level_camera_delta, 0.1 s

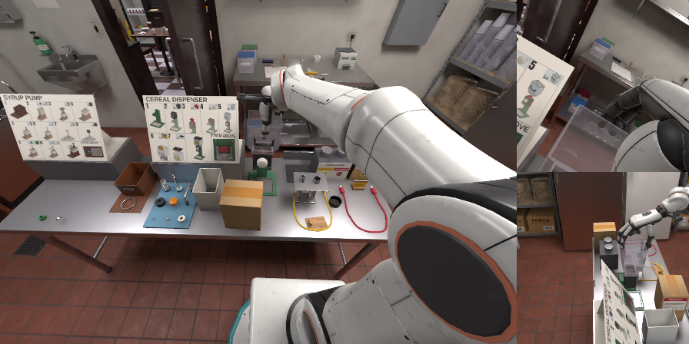R 25 398 634, -12 96 25, 3 -25 97, 96, tips 21 7 177, 34 124 178, 9 124 178, -15 61 79, -31 59 72. Base. Camera 778, 0 73 68, 100 0 0

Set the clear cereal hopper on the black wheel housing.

R496500506496500498485t501519500i499493500m500491499r500500500l501500500 B500500500
